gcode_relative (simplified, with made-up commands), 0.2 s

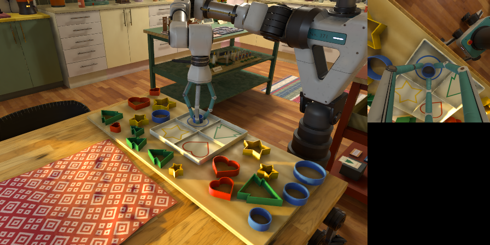R 395 -253 33, 0 1 -100, -26 97 1, 34, tips 0 -23 199, 19 11 200, -22 13 199. Base. Camera 946 400 503, -52 -70 -50, -80 59 1

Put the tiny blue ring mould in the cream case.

G91 G1 X0.0 Y0.0 Z0.0 A0.0 B0.0 C0.0 S36.0
M100 (thumb) 0.0 -3.9 0.3
M100 (index) 3.5 2.6 0.3
M100 (middle) -3.0 1.1 0.5
